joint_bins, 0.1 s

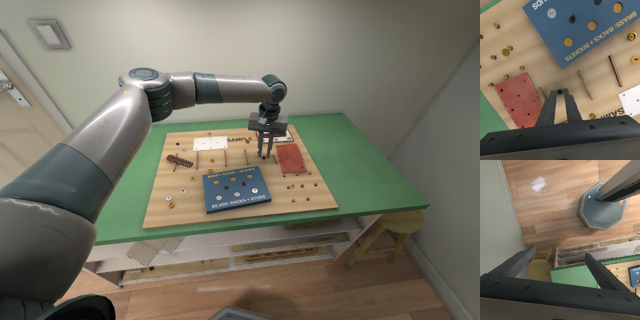R joints 17 109 11 120 -59 104 -147, 347 -493 318, 0 0 -100, 0 100 0, 128. L joints 93 14 -100 75 95 -81 60, 693 42 39, 0 0 -100, -1 100 0, 20. Torso joints 615. Base. Head 12 44. Camera 134 15 544, 70 16 -70, 22 -98 0

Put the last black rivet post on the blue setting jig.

128 128 128 128 128 128 128 255 127 128 128 128 127 129 128 40 128 128 128 128 128 128
